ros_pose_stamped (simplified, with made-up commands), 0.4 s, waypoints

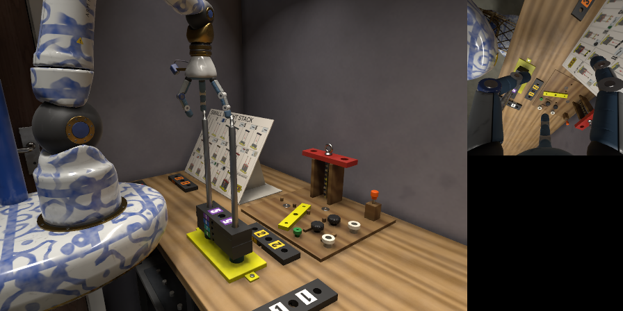R 404 147 317, -4 2 -100, 100 -1 -4, 120, tips 0 -35 146, 73 42 146, -73 42 145. Base. Camera 21 -615 431, 52 81 -28, 84 -54 -3
pose: {position: {x: 0.4039, y: 0.1471, z: 0.3170}, orientation: {x: -0.710, y: -0.704, z: 0.004, w: 0.022}}
gripper: {position: 0.1196}
thumb: {thumb_x: 0.0000, thumb_y: -0.0347, thumb_z: 0.1455}
index: {index_x: 0.0727, index_y: 0.0423, index_z: 0.1456}
middle: {middle_x: -0.0732, middle_y: 0.0422, middle_z: 0.1455}
base: {forward: 0.0000, left: 0.0000, turn_left: 0.000}

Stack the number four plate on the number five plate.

pose: {position: {x: 0.3881, y: 0.3185, z: 0.2021}, orientation: {x: -0.715, y: -0.699, z: 0.001, w: 0.015}}
gripper: {position: 0.1199}
index: {index_x: 0.0729, index_y: 0.0425, index_z: 0.1455}
middle: {middle_x: -0.0731, middle_y: 0.0422, middle_z: 0.1455}
